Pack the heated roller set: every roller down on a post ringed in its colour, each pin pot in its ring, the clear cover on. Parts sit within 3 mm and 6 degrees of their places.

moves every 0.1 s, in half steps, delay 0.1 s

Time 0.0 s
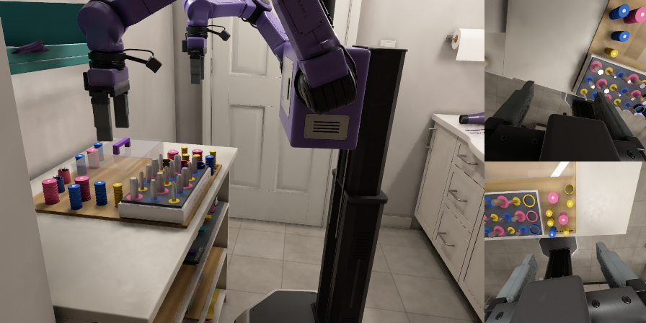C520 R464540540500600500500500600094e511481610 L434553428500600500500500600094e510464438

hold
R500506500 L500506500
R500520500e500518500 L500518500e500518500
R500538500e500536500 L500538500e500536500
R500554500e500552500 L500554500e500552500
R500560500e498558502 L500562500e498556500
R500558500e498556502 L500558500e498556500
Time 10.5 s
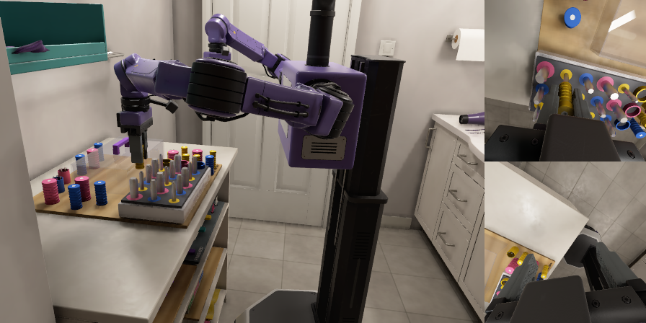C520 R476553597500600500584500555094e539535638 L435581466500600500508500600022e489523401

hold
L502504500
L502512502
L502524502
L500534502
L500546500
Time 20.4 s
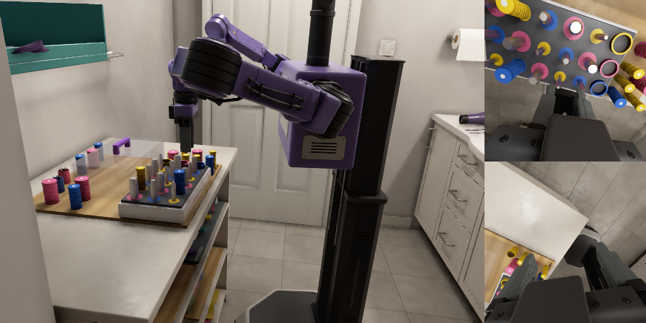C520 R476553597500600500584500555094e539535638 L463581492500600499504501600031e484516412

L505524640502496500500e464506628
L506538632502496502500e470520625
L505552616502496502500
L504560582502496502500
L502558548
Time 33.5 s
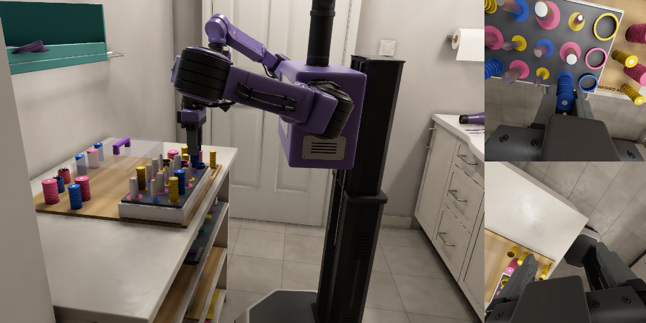C520 R476553597500600500584500555094e539535638 L466586498500600500515500599028e481520416

L500524500
L500512500
L500508500500500500510
L500502500500500500506
hold
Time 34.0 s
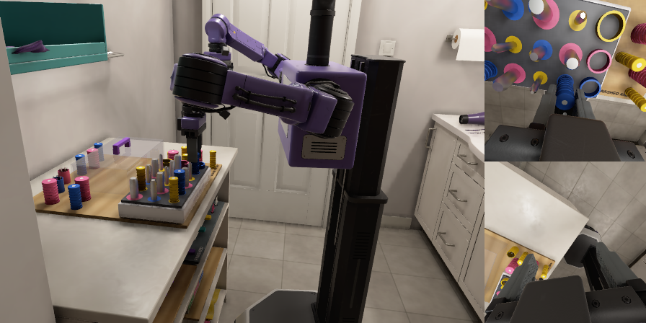C520 R476553597500600500584500555094e539535638 L466591498500600500515500599029e480523416

hold
L500498498
L500484498
L500468500
L496452502500502500500
L492450510e504478508
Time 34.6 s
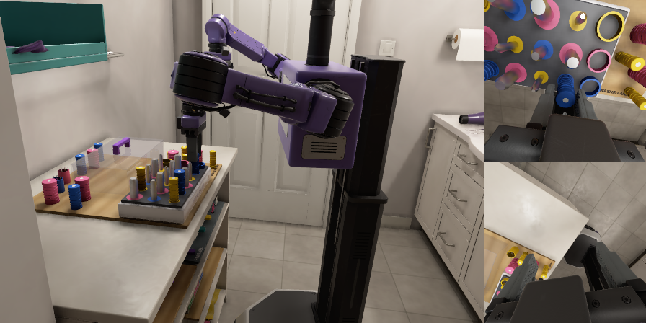C520 R476553597500600500584500555094e539535638 L466589498500600500515500599034e481521416

L484464533500504500500e492488532
L477486561e479500561
L470514587500504500500e470512589
L465534602500504500500e467526605
L463550608500506500500e471536611
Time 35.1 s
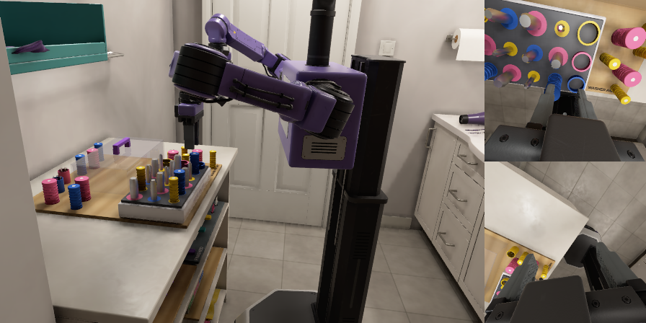C520 R476553597500600500584500555094e539535638 L464583504500600500516500599034e479519424

L463554604500506500500e477544607
L470550587
L477540565502504502500
L486526537
hold
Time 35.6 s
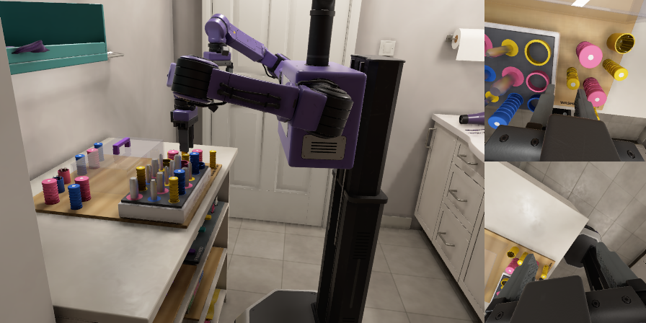C520 R476553597500600500584500555094e539535638 L456593525501600499520501598034e475526444

hold
hold
hold
hold
L500506500
L500514500
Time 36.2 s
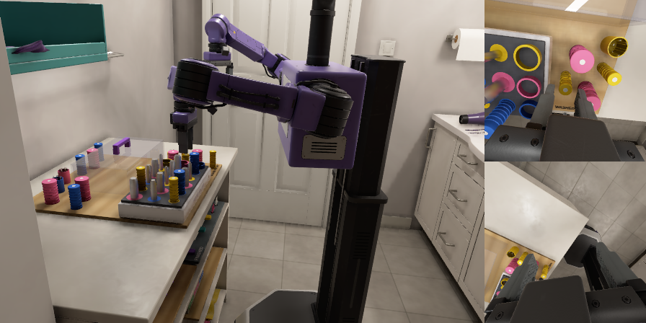C520 R476553597500600500584500555094e539535638 L455595527500600500521500598034e474527446

L500526500
L500532500
L500534502e496526504
L500530500e498520500
L500524500e498518502
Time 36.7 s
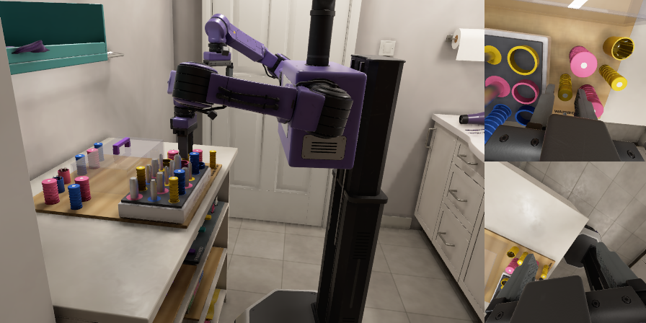C520 R476553597500600500584500555094e539535638 L455599527500600500521500598034e474530447

L500514500
hold
hold
hold
L500500500500500500483
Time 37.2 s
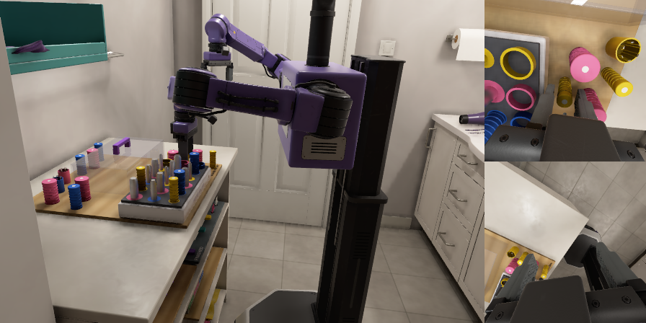C520 R476553597500600500584500555094e539535638 L455602528500600500521500598034e474532447

hold
hold
hold
L500490498
L500470496500500500490
L501440488500502500500
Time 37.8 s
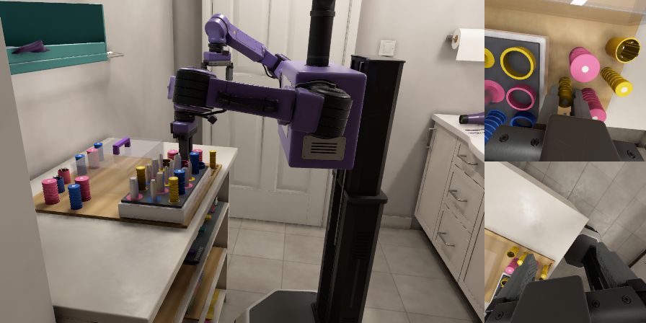C520 R476553597500600500584500555094e539535638 L455602528500600500521500598022e474532447

L499410478500506500500e507452474
L496394456500510500500e510448450
L493390432500512500500e513450433
L491404403498514498500e518458411
L490426381498514498500e523470393
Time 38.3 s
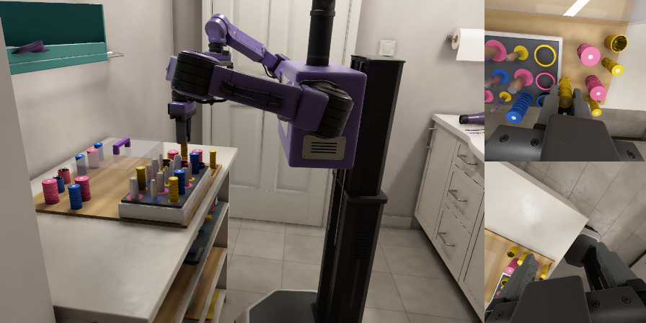C520 R476553597500600500584500555094e539535638 L455583520499600501526500597022e475523440

L488448365498514498500e528488381
L487468357498514500500e534500377
L487484355498516500500e542510378
L487494357498514500500e548516384
L488504373498512498500e545522402
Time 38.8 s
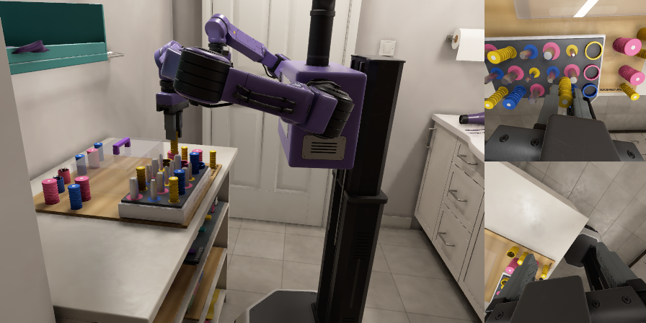C520 R476553597500600500584500555094e539535638 L452574493499600501536500593022e481520416

L491510399498510498500
L495512434
L498508466
L499504486
hold
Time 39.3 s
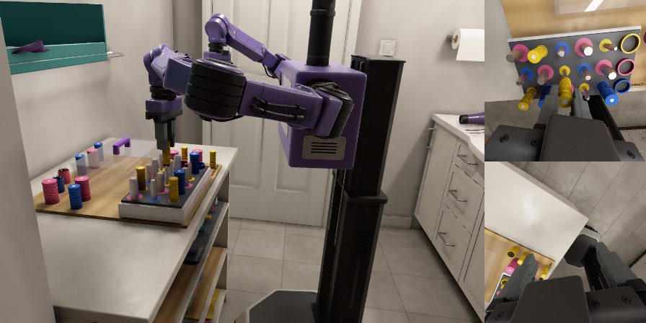C520 R476553597500600500584500555094e539535638 L450576476500600500541500591022e488523402

hold
hold
L500506500
L500512500
L500524500
L500534500
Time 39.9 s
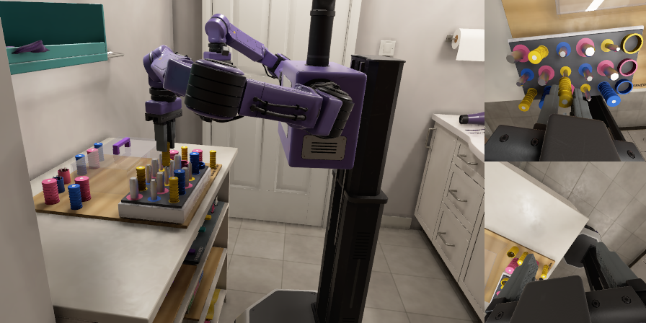C520 R476553597500600500584500555094e539535638 L450577476500600500541500591022e488524401

L500546500
L500554500e496534494
L500556500
L500550500
L500538500
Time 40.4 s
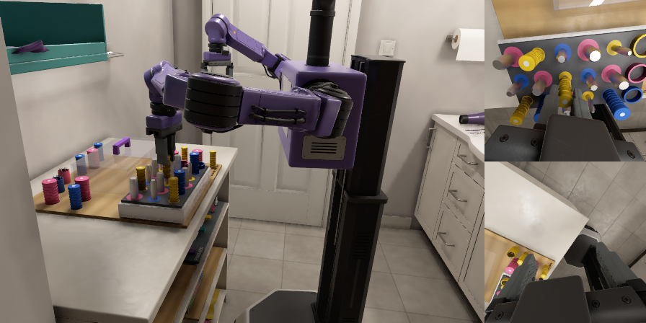C520 R476553597500600500584500555094e539535638 L450587476500600500541500591022e487529401

L502526500
hold
L500506500502500500510
L500502500502500500506
hold
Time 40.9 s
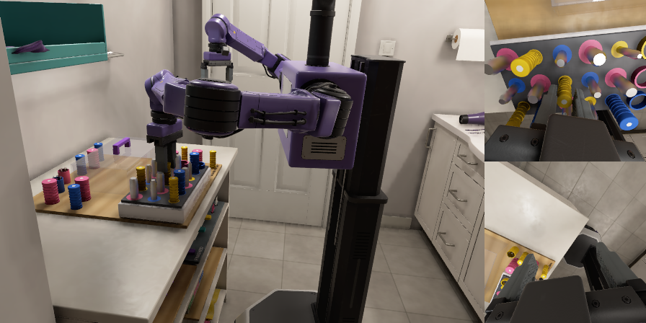C520 R476553597500600500584500555094e539535638 L450591476500600500541500591032e487531401

hold
L498498500500504500500
L490484506500516500500
L479468513500530500500
L469450531500538500500
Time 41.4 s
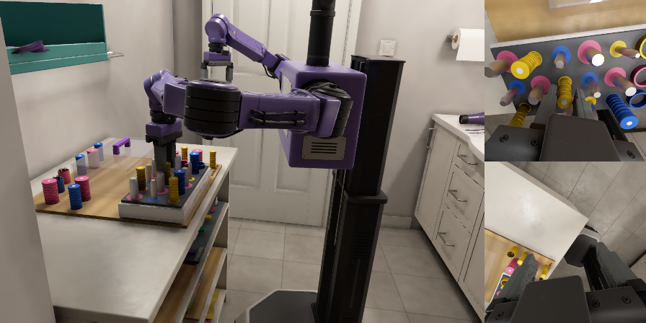C520 R476553597500600500584500555094e539535638 L450591476500600500543500590028e487531401

L465446552498536500517e469482555
L474458587500520500500e458484580
L484478617500504500500e453488602
L495502638500488502500e454490616
L501518644500480502500e460496624
